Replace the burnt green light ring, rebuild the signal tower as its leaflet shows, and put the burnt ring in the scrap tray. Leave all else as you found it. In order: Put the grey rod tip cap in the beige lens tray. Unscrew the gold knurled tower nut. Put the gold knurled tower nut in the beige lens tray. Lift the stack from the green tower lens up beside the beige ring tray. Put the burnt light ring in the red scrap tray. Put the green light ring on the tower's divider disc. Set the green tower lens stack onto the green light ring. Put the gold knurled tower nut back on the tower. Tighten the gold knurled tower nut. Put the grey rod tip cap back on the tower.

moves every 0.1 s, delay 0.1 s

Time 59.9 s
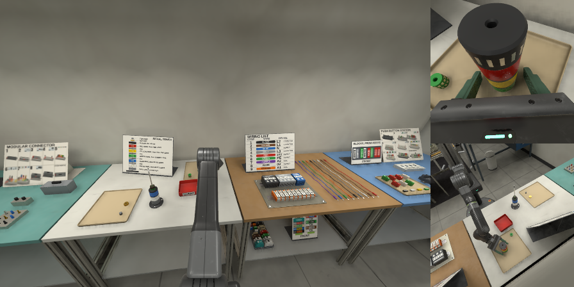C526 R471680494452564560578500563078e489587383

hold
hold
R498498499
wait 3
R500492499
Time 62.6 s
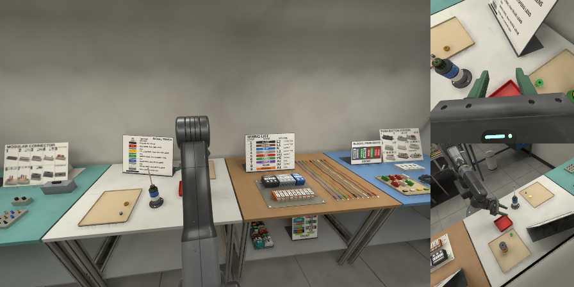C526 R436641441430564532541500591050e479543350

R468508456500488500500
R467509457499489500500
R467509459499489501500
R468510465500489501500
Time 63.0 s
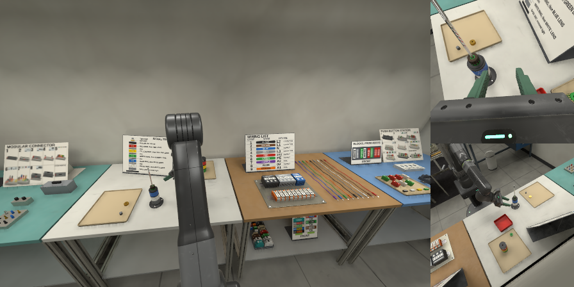C526 R422644422426564520525500597050e473539345

R470511473500491500500
R473511485500495500500
R477511496500498500500
R483509501
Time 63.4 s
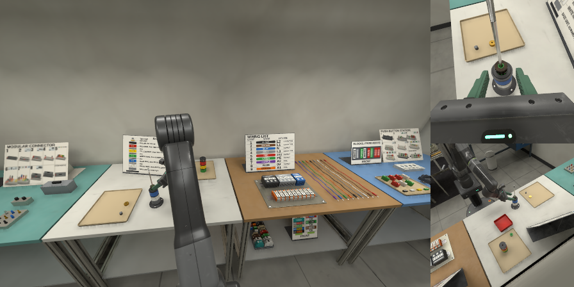C526 R408649411424564510513500599050e467541345

R489505501
R495502500
hold
hold
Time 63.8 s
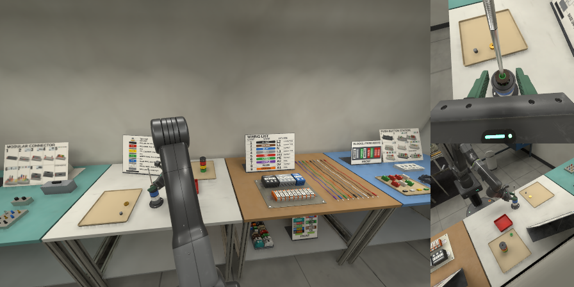C526 R403653412424564510512500599050e464543347

R501499499500499500460
R501499499500499500460
R501499499500500500460
R501499499500501500460
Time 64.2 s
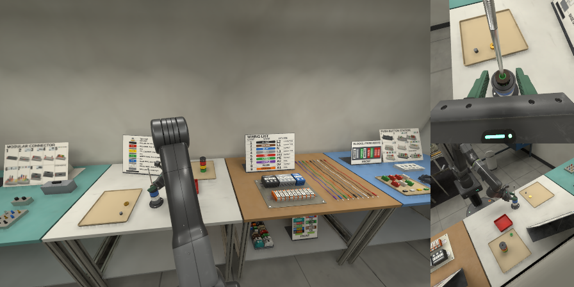C526 R403653411424564509511500599042e463543347

R500499499500500500475
hold
R501498499
R501493499
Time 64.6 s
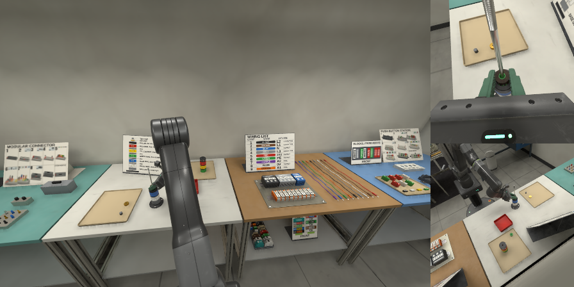C526 R403653412424564509512500599024e463543347

R501487499
R500479499
R501471499
R501463499
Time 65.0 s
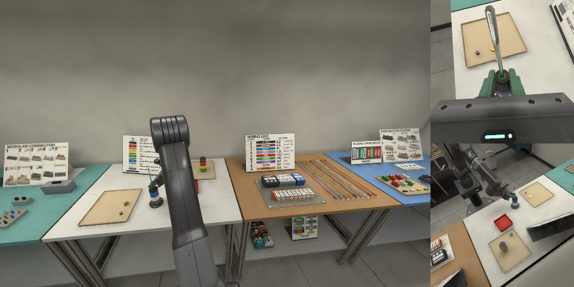C526 R403647411424564509512500599024e464541344

R501458499
R500456499
R500456499
R501459499
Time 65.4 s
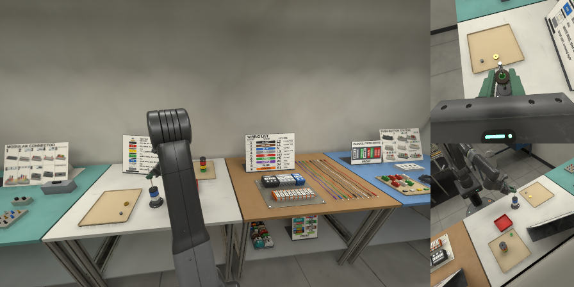C526 R403632411424564509512500599024e467534335

R501464499
R501474499
R500483499
R500491500
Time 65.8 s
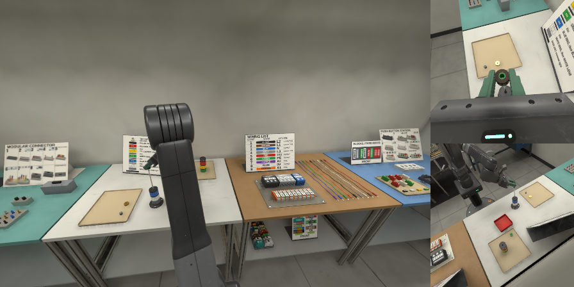C526 R403615411424564509512500599024e470530328

hold
R501499499
hold
hold
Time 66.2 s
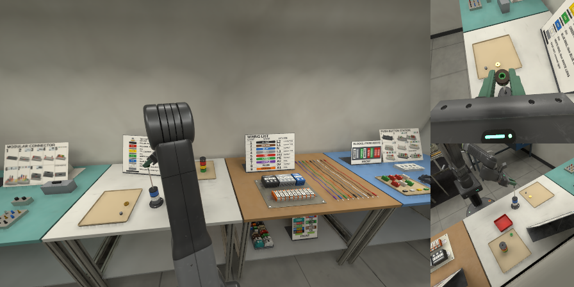C526 R403613412424564509512500599024e470530327

hold
R501500499
R502500499
hold
hold
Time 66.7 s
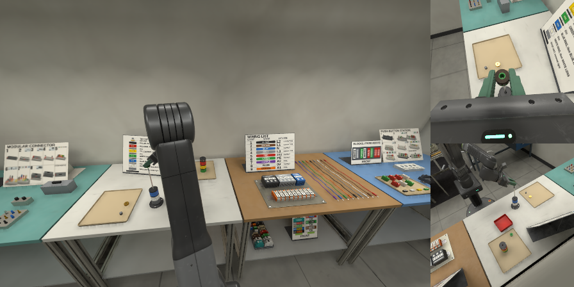C526 R403613412424564509512500599024e470530327

hold
R506498503
R514498507
R524504513
R530512518
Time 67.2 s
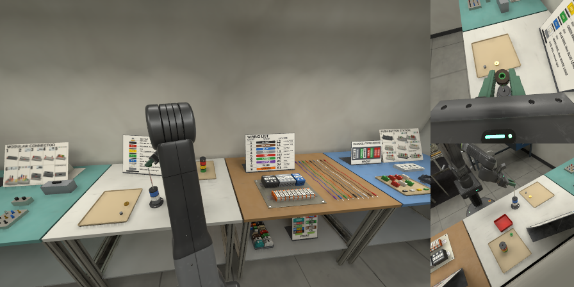C526 R405613413424564509512500599024e471530328

R533522520500499500500
R534529520
R532532519
R531534518501499500500
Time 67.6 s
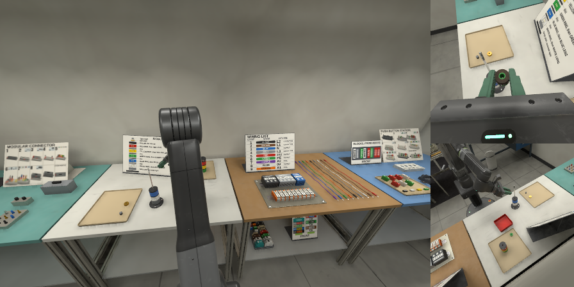C526 R420622422424564508511500599024e475534338

R529536516
R528537516
R528537516500500500500
R527538516500499500500
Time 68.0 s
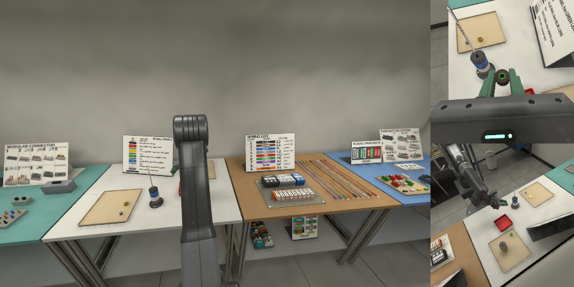C526 R431636429424564508510500600024e479543350

R526539515
R525539515
R524537514
R520533511500499500500
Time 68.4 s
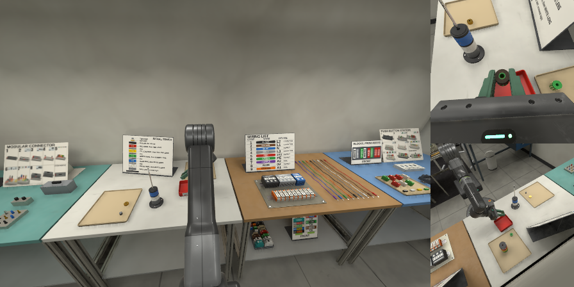C526 R444655437423564507509500600024e484554363

R514524508
R509515505
R504506501
hold
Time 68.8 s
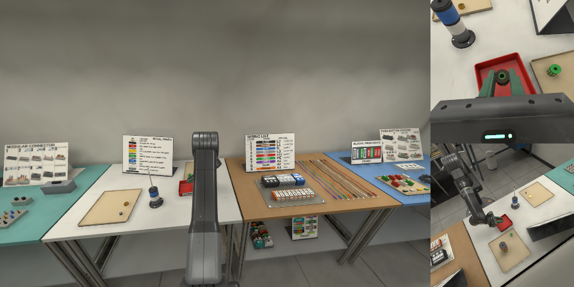C526 R451667441423564506508500600024e488563370

hold
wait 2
R499499500
hold
hold
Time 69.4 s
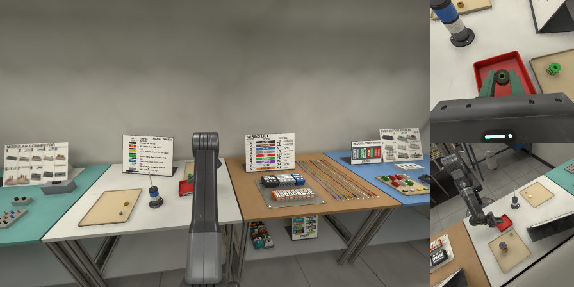C526 R451667441423564506508500600024e488564370

hold
R495503498
R492509498
R493516499
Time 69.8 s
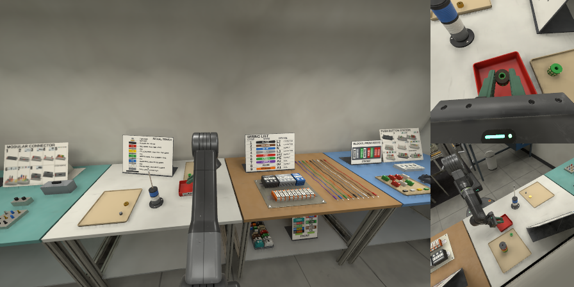C526 R449668441423564506508500600024e487564371

R498521500
R500522499
R501520499
R500515499
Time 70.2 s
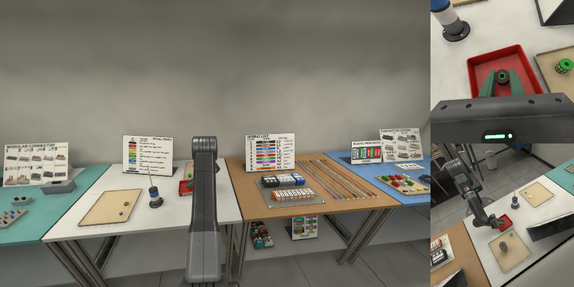C526 R448676441423564506508500600024e486569374

R500509499500500500520
R500503499
hold
R500500499
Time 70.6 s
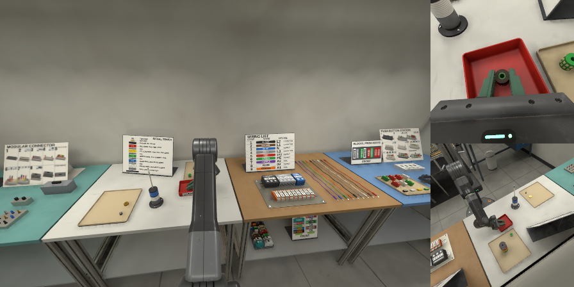C526 R448681441423564506508500600025e486572376

R500500499
hold
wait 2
R500491499
R500483499
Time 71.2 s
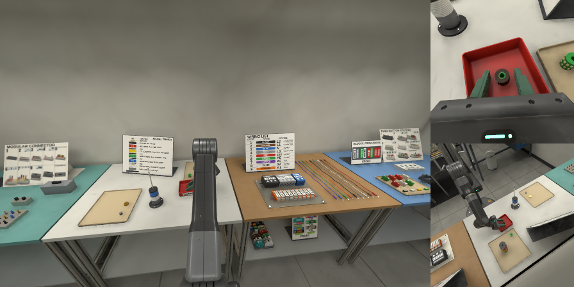C526 R448681441423564506508500600044e486572376

R500475499501501500500
R500472501500502500504
R501473508500508500500
R501478515500514500500
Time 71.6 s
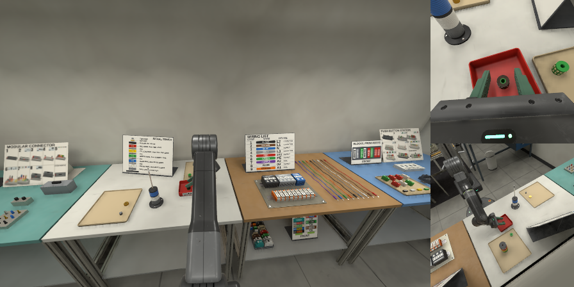C526 R448673441423564507509500600044e486566372

R501483522500516500500
R501487527500517500500
R502492529500518500500
R502495529500518500500
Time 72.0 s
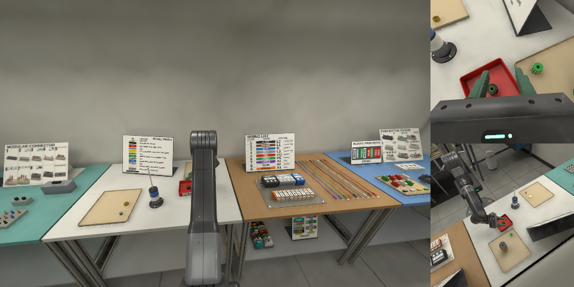C526 R449664451427564524532500595048e486561368

R502498530501518500500
R502501530501518500500
R502506526500517500500
R502510520500515500500
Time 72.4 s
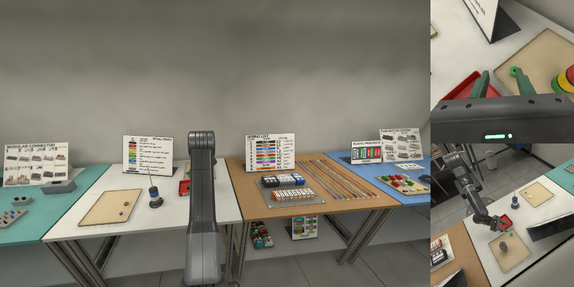C526 R450663463435564541553500585048e484562369

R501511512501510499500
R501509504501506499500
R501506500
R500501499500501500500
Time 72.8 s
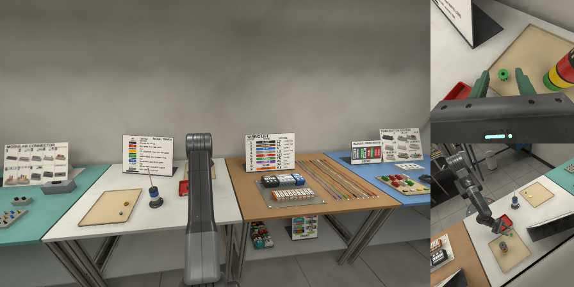C526 R451668470444564553569500573048e481565371

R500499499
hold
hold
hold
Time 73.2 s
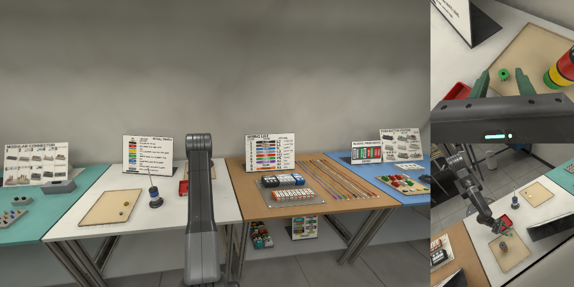C526 R451668470445564553569500572048e481565371

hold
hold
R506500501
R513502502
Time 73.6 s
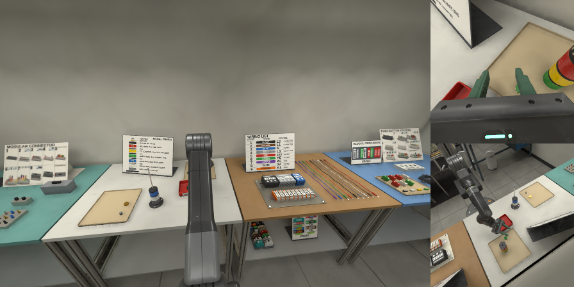C526 R451668470445564553569500572048e481565371

R520506503
R523508504
R520508503
R513506502
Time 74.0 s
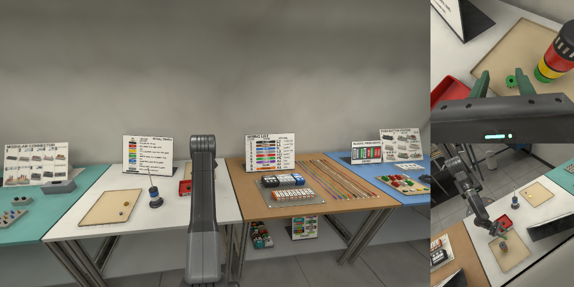C526 R459671472445564553569500572048e486568373

R507502501
hold
hold
hold
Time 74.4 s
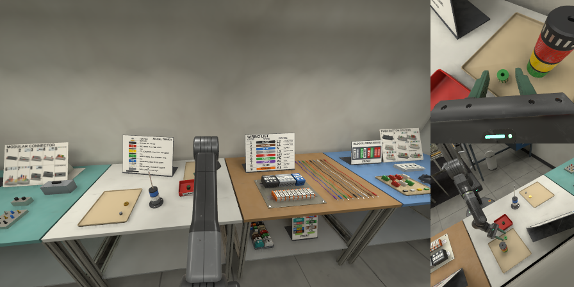C526 R462673473445564553569500572048e488569374

R495500503
R491503507
R492511506
R497517502
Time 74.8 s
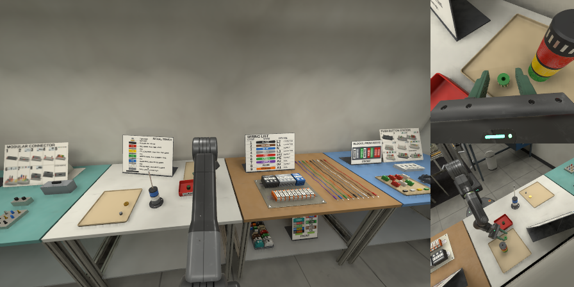C526 R460674475445564553569500572048e486571375

R500516499
R501513499
hold
R500501499
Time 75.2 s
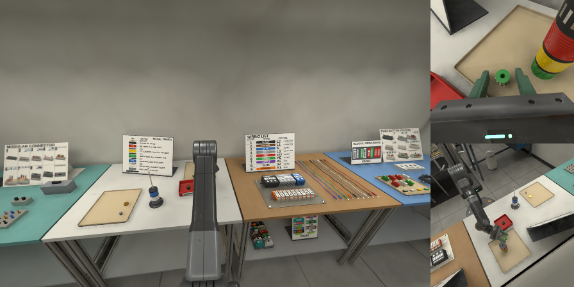C526 R460681475445564553569500572048e486576378

hold
R500500499500500500460
R500499499500500500460
R500499499500500500460
R500499499500500500462
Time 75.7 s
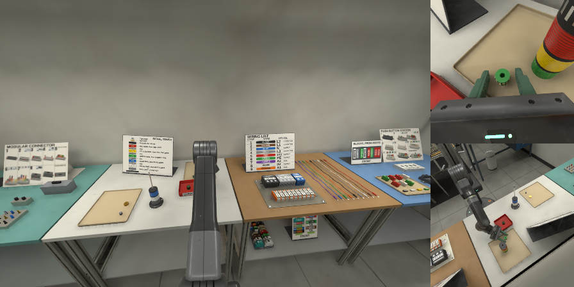C526 R460681475445564553569500572038e486576378

hold
hold
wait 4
R500491499
R499482499
